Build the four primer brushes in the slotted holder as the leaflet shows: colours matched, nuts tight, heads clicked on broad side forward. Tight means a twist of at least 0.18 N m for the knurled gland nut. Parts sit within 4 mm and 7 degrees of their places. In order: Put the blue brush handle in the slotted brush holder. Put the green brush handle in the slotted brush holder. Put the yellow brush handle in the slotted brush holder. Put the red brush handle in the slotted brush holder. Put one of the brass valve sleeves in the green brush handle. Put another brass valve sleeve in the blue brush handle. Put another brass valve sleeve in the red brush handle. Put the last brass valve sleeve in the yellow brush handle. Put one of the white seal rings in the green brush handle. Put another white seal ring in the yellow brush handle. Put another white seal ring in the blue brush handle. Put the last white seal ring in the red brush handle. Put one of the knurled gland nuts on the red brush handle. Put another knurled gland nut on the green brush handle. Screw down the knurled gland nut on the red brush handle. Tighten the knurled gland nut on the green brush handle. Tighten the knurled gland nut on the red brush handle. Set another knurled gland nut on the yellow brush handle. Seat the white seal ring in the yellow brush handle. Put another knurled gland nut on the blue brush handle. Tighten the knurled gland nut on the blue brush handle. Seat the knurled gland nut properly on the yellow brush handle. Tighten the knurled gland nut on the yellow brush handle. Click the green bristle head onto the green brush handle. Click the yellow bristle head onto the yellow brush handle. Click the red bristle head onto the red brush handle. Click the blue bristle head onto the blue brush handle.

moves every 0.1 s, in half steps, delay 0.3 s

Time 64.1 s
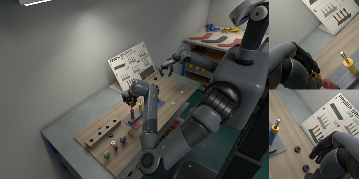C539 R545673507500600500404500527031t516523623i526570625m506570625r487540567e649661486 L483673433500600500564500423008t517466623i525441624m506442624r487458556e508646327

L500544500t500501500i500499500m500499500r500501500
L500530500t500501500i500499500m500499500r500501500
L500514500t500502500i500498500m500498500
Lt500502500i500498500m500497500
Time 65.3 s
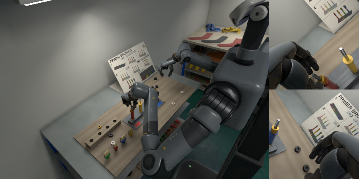C539 R545673507500600500404500527031t516523623i526570625m506570625r487540567e649661486 L482676433500600500565500424028t517475623i526431624m506430624r487459563e509648326

L449524480498464500500
L452524482500464500500
L456524485500462502500
L458524488500462502500
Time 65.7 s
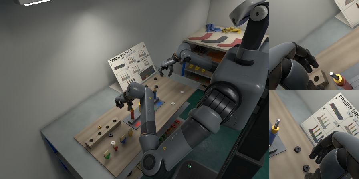C539 R545673506500600500404500527031t516523623i526570625m506570625r487540567e649661486 L471677427501600500583499444038t517480623i526426624m506425624r487460566e510649327

L457524491500462500500
L456524493500462500500e497508528
L458524494500464500500
L458524494500464502500
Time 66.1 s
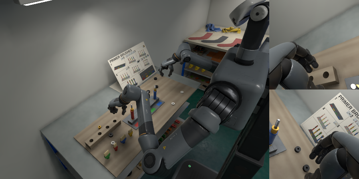C539 R545673506500600500404500527031t516523623i526570625m506570625r487540567e649661486 L461683425500600500595500470038t517481623i526426624m506425624r487460566e510652332

L458524494498462502500
L456524497498462500500
L455524499500462500500
L453526499500464502500
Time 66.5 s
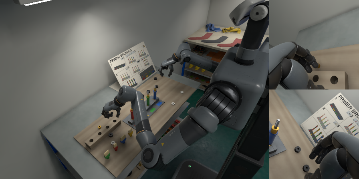C539 R545673506500600500404500527031t516523623i526570625m506570625r487540567e649661486 L452688423500600500600500498038t517481623i526426624m506425624r487460566e510654339

L451528499500464502500
L449530500500462500500
L449532500500464500500
L455532501500470502500
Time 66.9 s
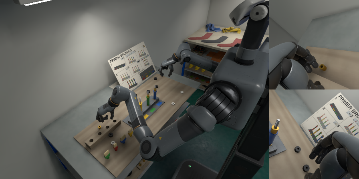C539 R545673507500600500404500527031t516523623i526570625m506570625r487540567e649661486 L441694423500600500597500526038t517481623i526426624m506425624r487460566e508655349

L463528501500478502500
L480516500500488502500
hold
hold
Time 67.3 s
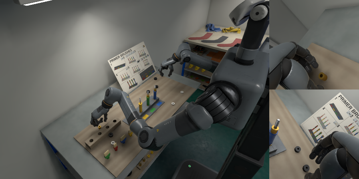C539 R545674507500600500404500527031t516523623i526570625m506570625r487540567e649661486 L432701423501600500588500547038t517481623i526426624m506425624r487460566e507653361

hold
hold
Rt500497501i500505501m500496498
Rt500486502i501517502m500483487
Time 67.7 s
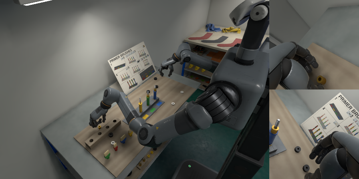C539 R545673506500600500404500527031t516523623i526570625m506570625r487540567e649661486 L431701423500600500587500549038t517481623i526426624m506425624r487460566e507653362

Rt500473501i502525502m500477470 L500500500
Rt501470498i503529498m500480461
Rt501476496m500490465
Ri501510497m500497483
Rm500498493
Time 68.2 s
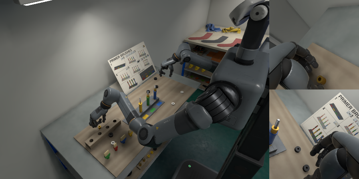C539 R545673507500600500404500527049t516505626i528591627m506550604r487540567e649661486 L431701423500600500587500549038t517481623i526426624m506425624r487460566e507653362

Rm500499496
hold
hold
hold
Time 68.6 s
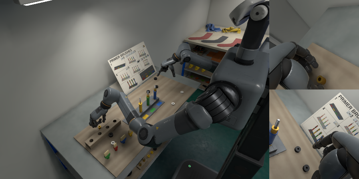C539 R545673507500600500404500527070t517487622i529603624m506544579r487540567e649661486 L431701423500600500587500549038t517481623i526426624m506425624r487460566e507653362

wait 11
R500502498t500503501i500499500 L500502500
R505514485500494500500t500513502i500494501 L497514495t500495500i500504500m500505500
R508526471500486500500t500517500i499489501 L496528491e499502494
R509532465500482500500t500516496i499491499 L498532491
R509532467500482500500t500513490 L499526496502500500500t500497500i500504500m500505500
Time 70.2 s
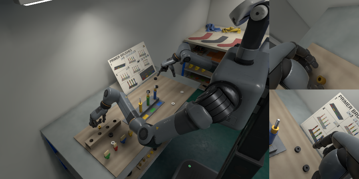C539 R545674506500600500404500527070t517487622i529603624m506544575r487540567e649661486 L431702423500600500587500549038t517481623i526426624m506425624r487460566e507653362

R510530469500480500500t500513486i500494494 L500520500t500497500
R510528471500480500500t500511488i500490487 L500516500t500497500i500503500m500505500
R509526473498480500500t500504494i499488485 L500508502t500497500i500503500m500505500
R507526473498480500500t500502498i500490489 Lt500497500i500503500m500505500
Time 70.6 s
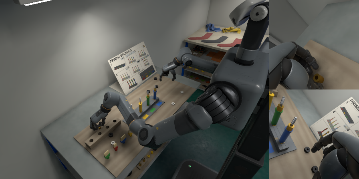C539 R547681499500600500401500513042t517509617i528590625m506544575r487540567e655661483 L430708421500600500587500549028t517475623i526431624m506432624r487460566e507654361

R507526473500482500500t500503499i500502501 L500500500t500497500i500503500m500505500
R507524475500482500500t500507498i500500503m500500498r500500499 Lt500497500i500503500m500505500
R507522475500480500500t500502499i500498498m500500499r500499500 Lt500496500i500503500m500505500
R507524475500480500500i500497495r500500501 L500498500t500496500i500503500m500505500
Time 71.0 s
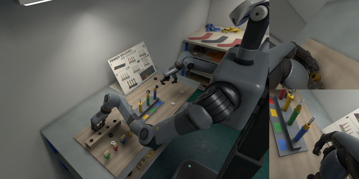C539 R548687493500600500400500498027t517516608i527576610m506544575r487540567e658660481 L430710421500600500587500549019t517472623i525434624m506438624r487460566e508654362

R509524475500482500500t500498501m500500501r500500501 L500486500t500496500i500504500m500505500
R507524475500482500500t500498501i500498499 L502470500500502500500t500501500m500500499
R507524473498480500500i500498500 L512446502500510500500i500502500
R509524473500480500500 L522426502500520500500t500494498m500503498
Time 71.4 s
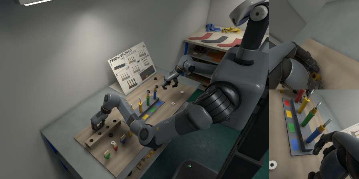C539 R550692487500600500401500484023t517519607i527575609m506544574r487540567e661659481 L430709421500600500587500549012t517469624i525438624m506443625r487460566e507654361

R510526471500482500500 L538418505500526500500t501486496i500503499m500507498r500500498e492492456
R510528471500482500500 L555420509498530500500t502483495i500506498m500509497r500500497
R508528471500480500500 L565426513498534498500i499507497
R508530469500480500500 L570436516500536498500t501487496r500500497
